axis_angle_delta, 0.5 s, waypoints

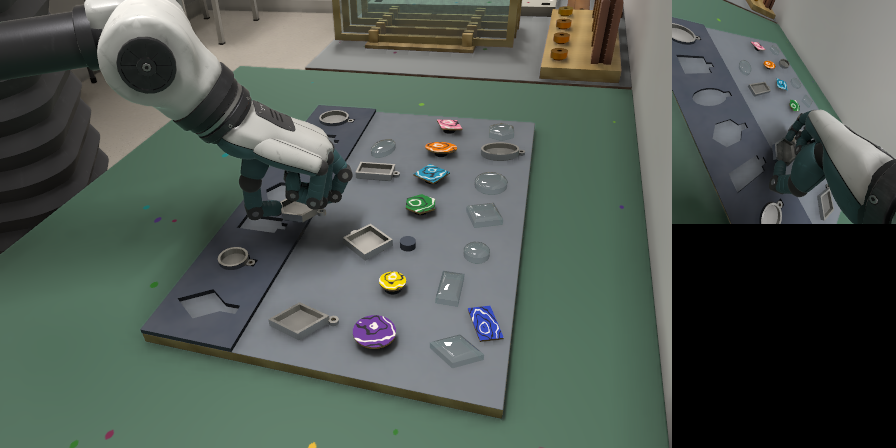R 452 -441 39, 0 -1 -100, 100 2 0, 20, tips 17 22 106, 17 70 108, 6 44 64, -10 41 58, -22 41 52. Base. Camera 414 -938 380, 12 80 -59, 98 -20 -8

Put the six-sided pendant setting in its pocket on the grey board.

position: -0.9 7.9 -0.4; rotation: 0.05 0.04 -1.00 1.2; gripper: 0.5; thumb: 0.0 0.2 -0.1; index: 0.1 -0.5 -0.1; middle: 0.0 0.0 0.0; ring: 0.0 0.0 0.0; little: 0.0 0.0 0.0
base: 0.0 0.0 0.0
